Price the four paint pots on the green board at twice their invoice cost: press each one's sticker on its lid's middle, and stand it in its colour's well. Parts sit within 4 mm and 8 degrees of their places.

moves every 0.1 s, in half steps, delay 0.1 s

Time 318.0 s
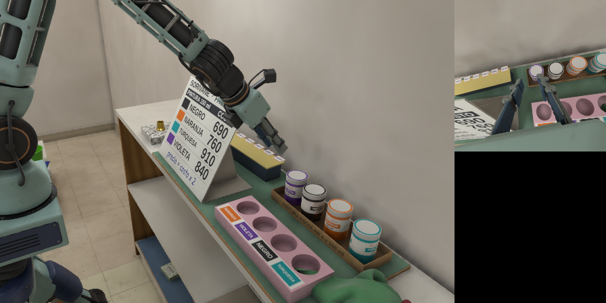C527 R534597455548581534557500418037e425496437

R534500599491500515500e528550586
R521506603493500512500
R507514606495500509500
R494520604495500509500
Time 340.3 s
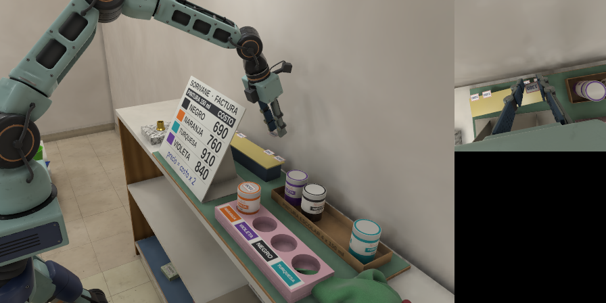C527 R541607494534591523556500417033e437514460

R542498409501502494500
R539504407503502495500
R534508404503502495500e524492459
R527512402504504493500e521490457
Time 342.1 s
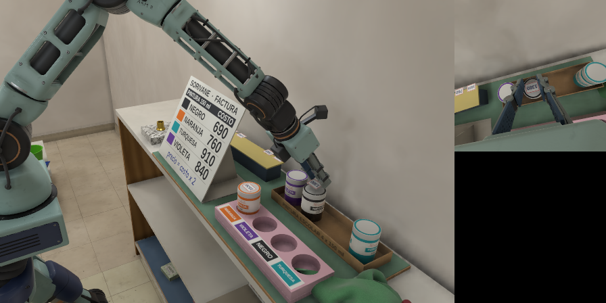C527 R557614440551581530550500413033e449508431

R500500500
hold
R500500500
R502508501
R503514499
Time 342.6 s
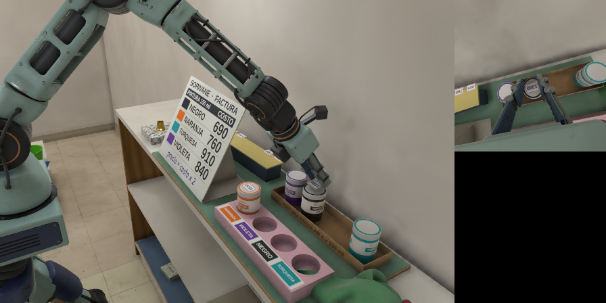C527 R557615440551581530550500413033e450509431

R503514499
R500510500
R500506500
hold
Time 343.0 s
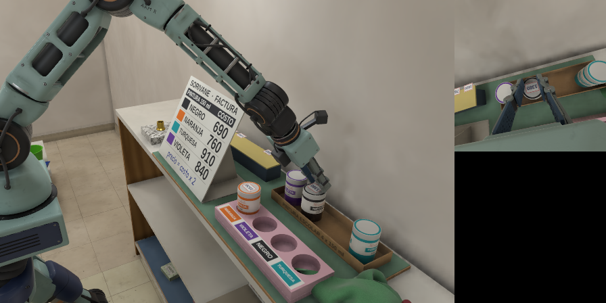C527 R558617440551581530550500413033e451510430

hold
R500500500500500500510
R500500500500500500505
hold
hold
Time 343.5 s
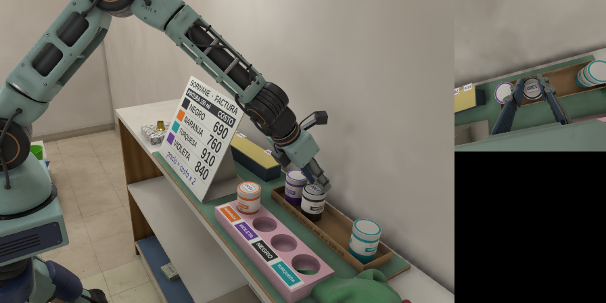C527 R558617440551581530550500413038e451510430

hold
R500494500
R498488499
R495494497502500497500
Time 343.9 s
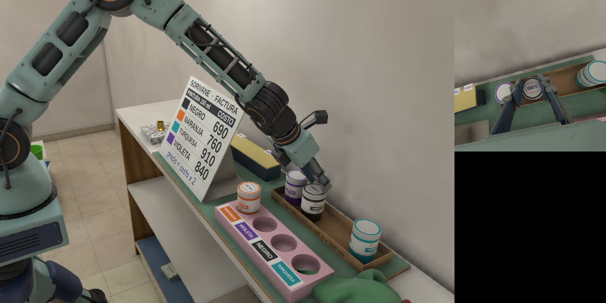C527 R558616440551581530550500413038e450509430

R490502494504500493500
hold
hold
R499502502
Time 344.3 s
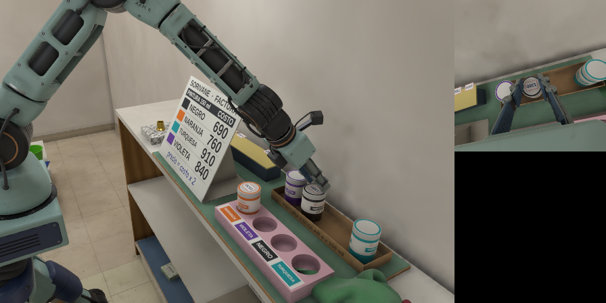C527 R556616439554578531550500413038e450508428

R500502500500500500475
hold
hold
hold
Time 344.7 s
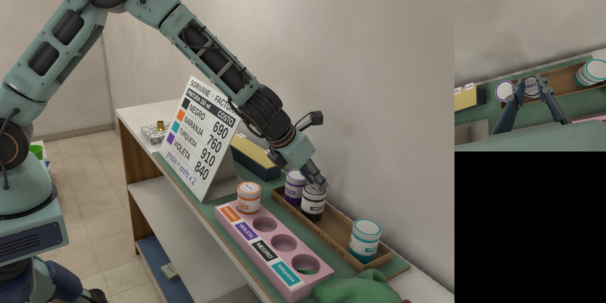C527 R556617439554578531550500413016e450508427

hold
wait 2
R500504500
R500508500
R500510500
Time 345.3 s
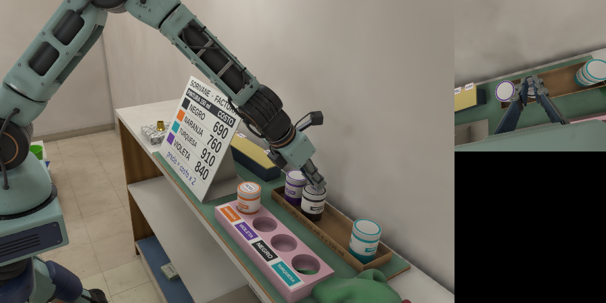C527 R556617439554578531550500413013e450508427

R500508500
R500506500
hold
hold
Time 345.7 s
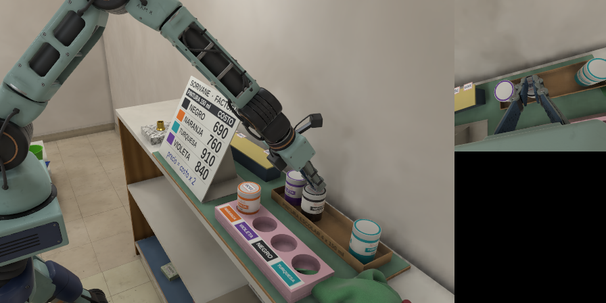C527 R556618439554578531550500413013e450508427

R498500499
R498492499501500498500
R498490499502500497500
R498492499503500495540
R498496499502500497540
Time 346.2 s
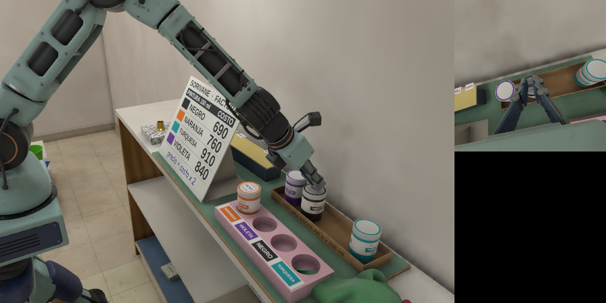C527 R556616439556576532550500413013e449507426

R498498499501500498540
R500498500500500500540
R500500500500500500530
hold
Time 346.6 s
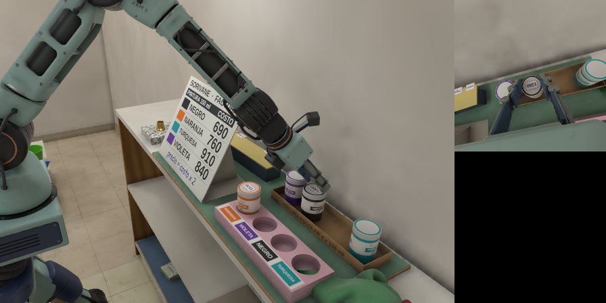C527 R556616439556576532550500413060e449507425

hold
hold
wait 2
R502508501
R502518501
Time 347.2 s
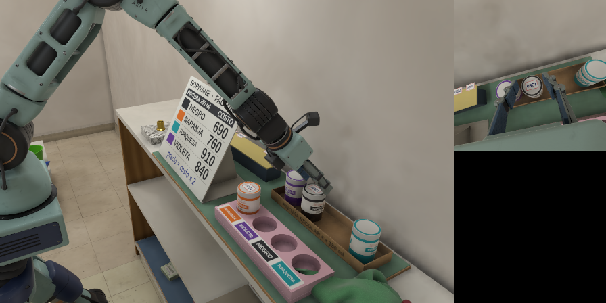C527 R556617439557576532550500413062e449507425

R502522501
R500520500
R500512500
hold
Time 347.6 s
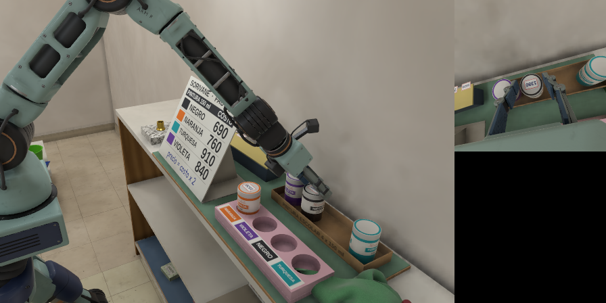C527 R556621439556576533550500413062e451509425

R500500500
R500500500500500500489
hold
hold
R500500500500500500491
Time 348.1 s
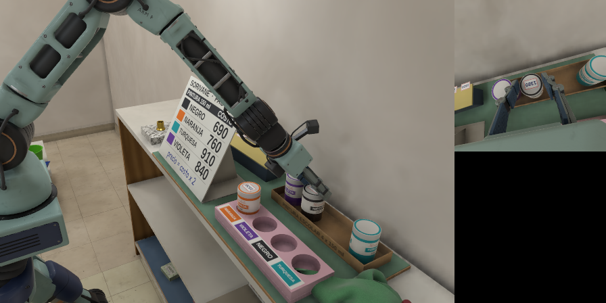C527 R556621439557576533550500413056e452509425

hold
hold
R500480500
R498460496
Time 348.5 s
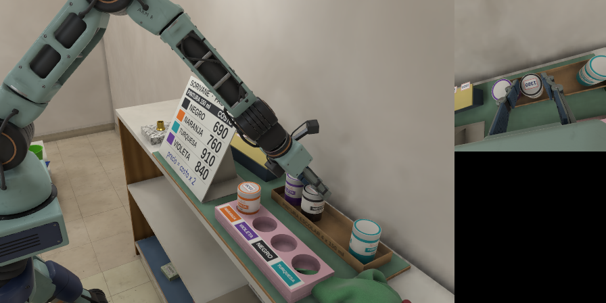C527 R556621439556576532550500413056e451508425

R488446481
R475446464
R460464442
R450484427
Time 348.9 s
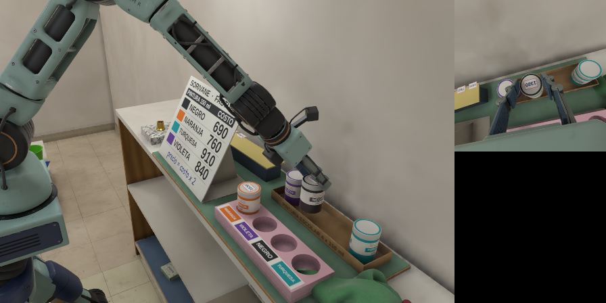C527 R552610434557576532550500413056e443501422

R447496420500498500500
R447498417
R445498416
R449498426
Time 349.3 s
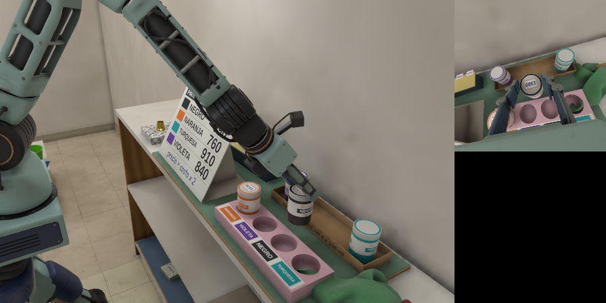C527 R541609416557576533550500413056e438497414

R464504446
R478512466
R490510485
hold
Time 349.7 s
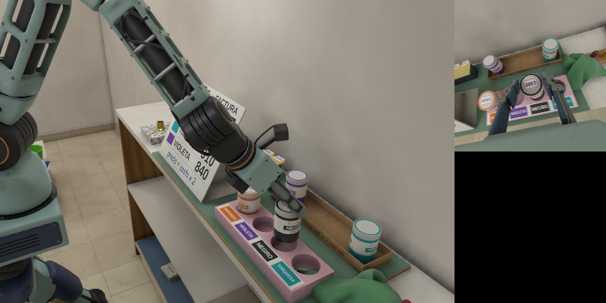C527 R534610405556576533550500414056e437496410

hold
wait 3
R500500500
hold
hold
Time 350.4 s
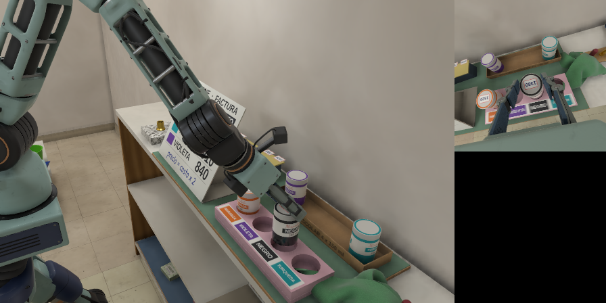C527 R534610405556576533550500414056e437497410

hold
R500510500
R498524499
R498532499
R498530499
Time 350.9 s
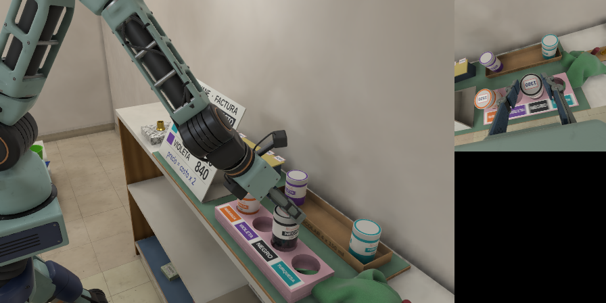C527 R534614405556576533550500414056e440498410

R499526502
R500516500
R500508500
hold
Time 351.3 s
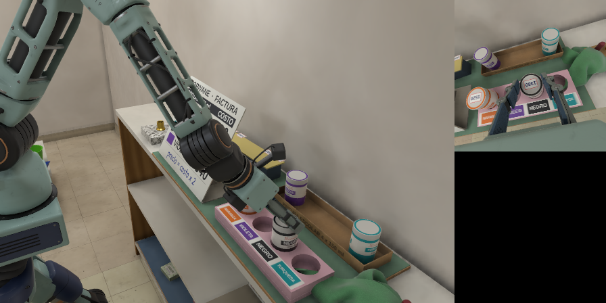C527 R534619405556576533550500414056e442500409

hold
R500502500500500500510
R500502500500500500504
hold
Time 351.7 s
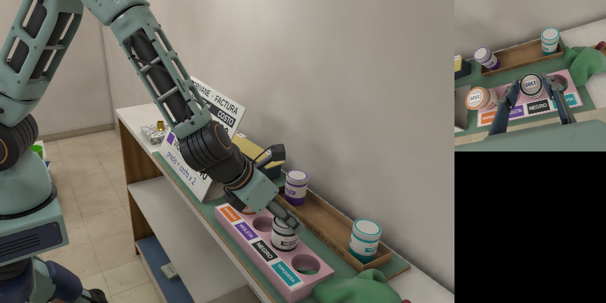C527 R533619405556576533550500413058e442500409

hold
hold
hold
R500476500
R500454507499500502500
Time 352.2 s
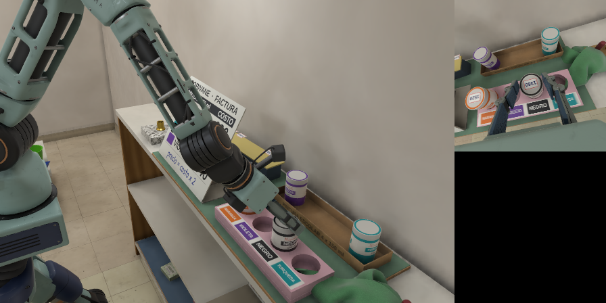C527 R534617405556576533550500414060e441499410

R505450542496500507500
R511458579492498514500
R514464601489496514500
R513470603489496514500e486498564
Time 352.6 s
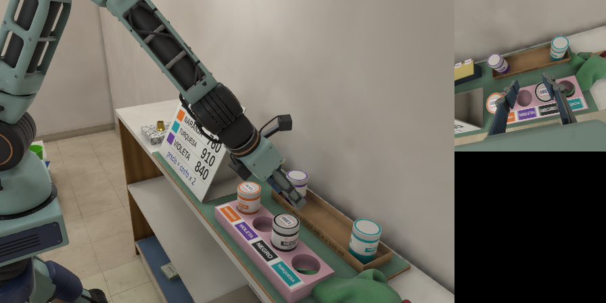C527 R535607420550582529552499414060e434495418

R511474604492496514500e492504565
R508478609494498515500
R503480604493498512500
R500480607495498509500
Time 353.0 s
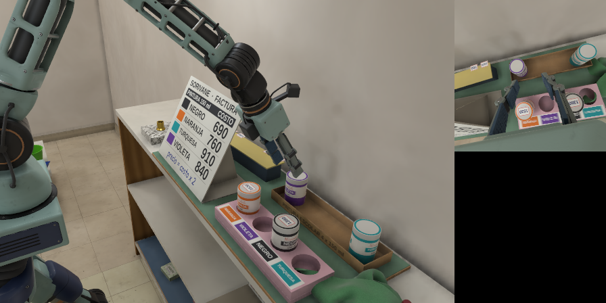C527 R537602443540588525554499416060e432497431

R494482608496498507500
R492486604496498507477
R490488608496498507500
R485492607499500506500
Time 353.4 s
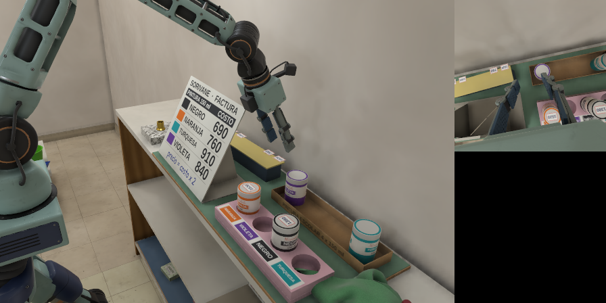C527 R535599466535591522555499417047e430500443

R482494605500500504500
R479496606498498503500
R475500609
R475504606499500502500
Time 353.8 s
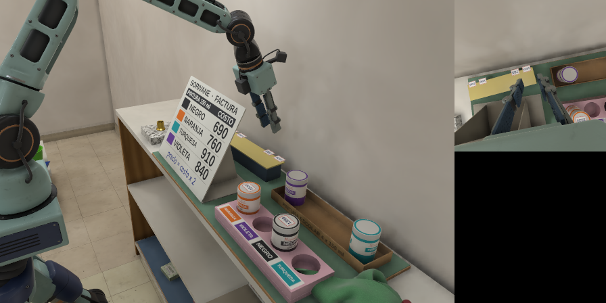C527 R530598490532592520555499417037e427504454

R471506604
R470512601
R469518600501498503500
R467524599
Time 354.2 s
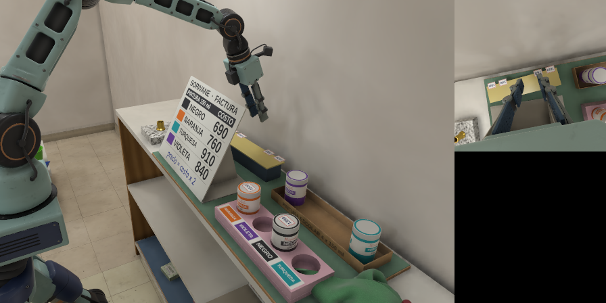C527 R523600512531593520555499417037e424511464

R466532596
R464538597e480550558
R466546594500500500500e479558562
R467556587e479566562
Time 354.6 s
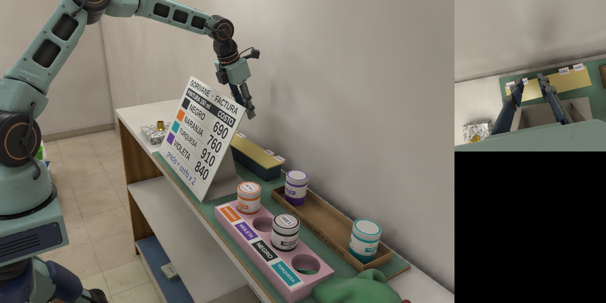C527 R515609533530593519556499417037e421521476

R470562575499498502500e478574561
R473564565e478578557
R483556544e486558536
R494542518e495530516
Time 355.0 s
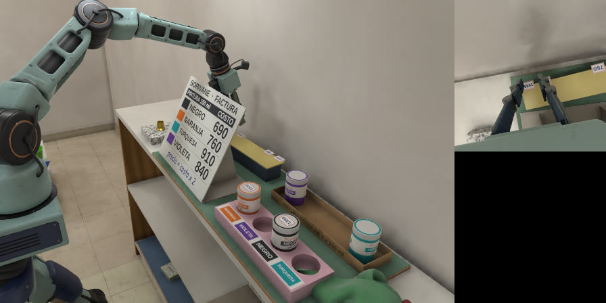C527 R510622547529594518556499417037e417537488

R501522503e501512505
R500508500502500501500e502502501
hold
hold
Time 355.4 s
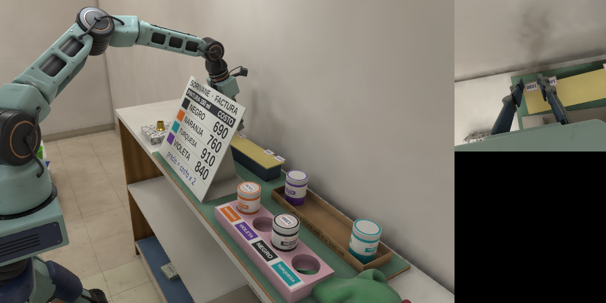C527 R510625547529594519556500417037e417539488

hold
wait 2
R501504503
R501510505501500498500
R501512505
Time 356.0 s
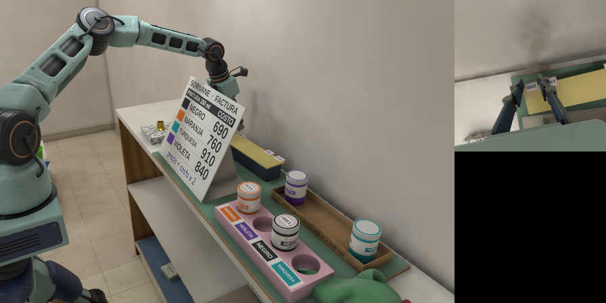C527 R510626548529594519556500417037e417539489

R499510502
R500506500
hold
hold
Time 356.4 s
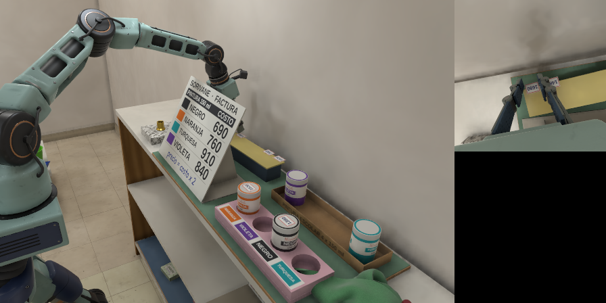C527 R510627548530594520556500417037e417540489

R500500500500500500494
hold
hold
R500500500
hold
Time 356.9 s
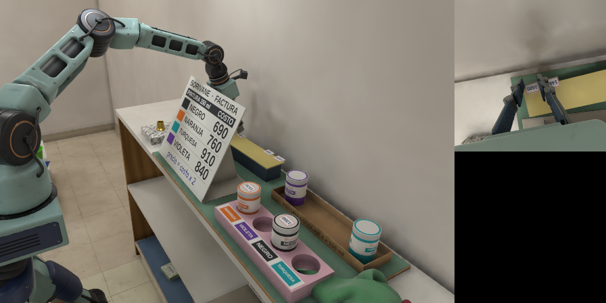C527 R510627548529594520556500417033e417540489

R500500500500500500496
R500500500
hold
hold
R500476500e495498501
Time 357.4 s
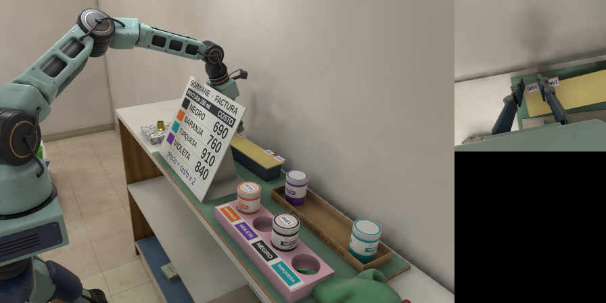C527 R510627548529594520556500417033e417540489

R502452497e492490498
R505440484
R514438464
R526446436
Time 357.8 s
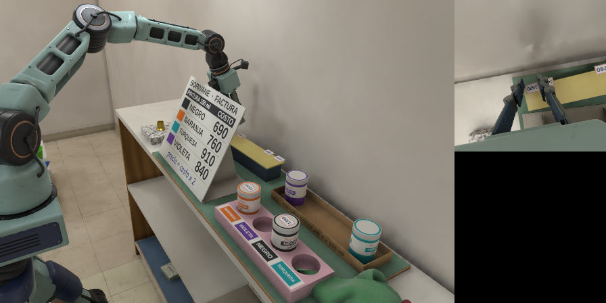C527 R511615544530593520556500417033e416534487

R538460416
R546468406
R548474407
R550478407
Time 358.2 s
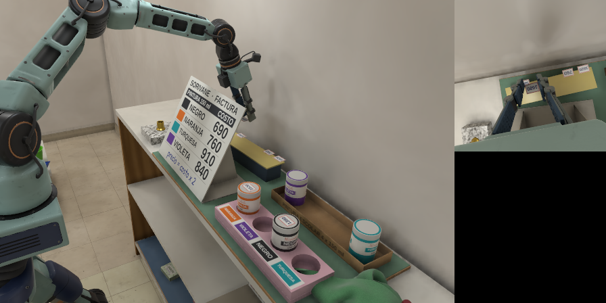C527 R521608525529593520556500417033e420525479

R555482407498500499500
R557486408e534488474
R558492406499502497500
R558496406500502496500
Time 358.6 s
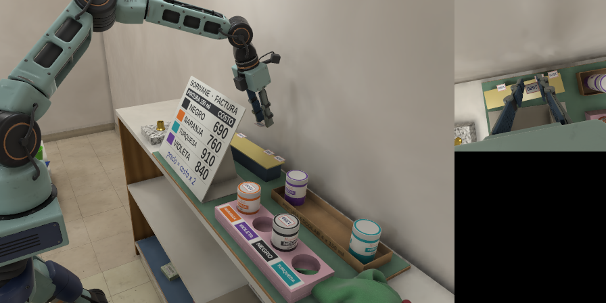C527 R533605504530593520556499417033e428521473

R555498407503502495500
R553502403504504493500
R548506403505504491500
R540512401507504488500
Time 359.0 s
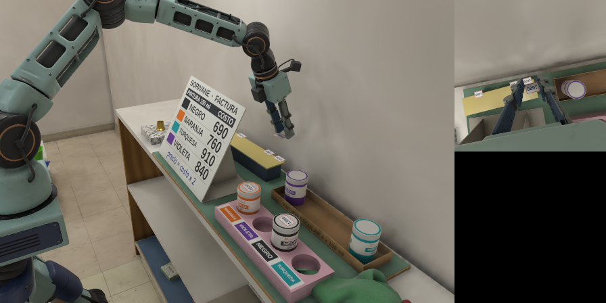C527 R545605484535591522554499416033e436518464

R532518398508506486500e520478458
R519524397509506485500e515474455
R507530406508506486500
R499530432506506490500
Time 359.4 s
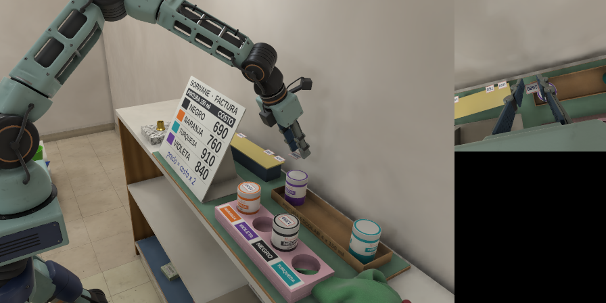C527 R550610462545585527551500414033e440512454

R497528461
R496518486501500498500
hold
R500500500
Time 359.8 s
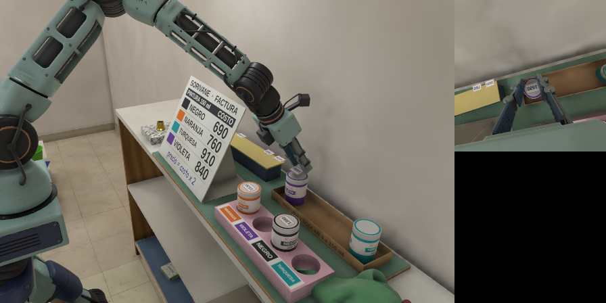C527 R550614457548583528550500413033e441511450

hold
hold
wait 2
R503506499
R504514500
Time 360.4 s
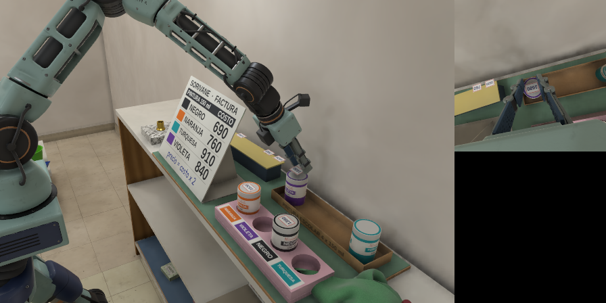C527 R550614457548583528550500413033e442511450

R504514500
R502510501
hold
hold
